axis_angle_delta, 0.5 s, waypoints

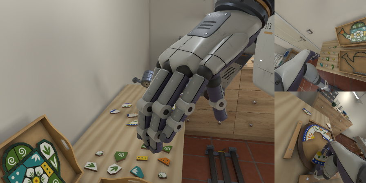R 382 -594 822, 0 0 -100, -63 -78 0, 25, tips 17 20 107, 17 75 108, 6 45 62, -10 43 56, -22 42 51. L 459 337 1203, 0 0 -100, -92 -39 0, 96, tips 15 12 123, 21 -106 124, 4 -106 125, -13 -107 122, -28 -104 102. Base. Camera 530 596 1338, -3 -94 -33, -100 4 -3

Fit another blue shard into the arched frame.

right position: -0.2 0.1 -0.8; rotation: 0.00 0.01 1.00 1.0; gripper: 1.0; thumb: 0.0 0.9 -0.3; index: 0.1 -1.0 -0.3; middle: 0.0 0.0 0.0; ring: 0.0 0.0 0.0; little: 0.0 0.0 0.0
left position: 0.0 0.0 0.0
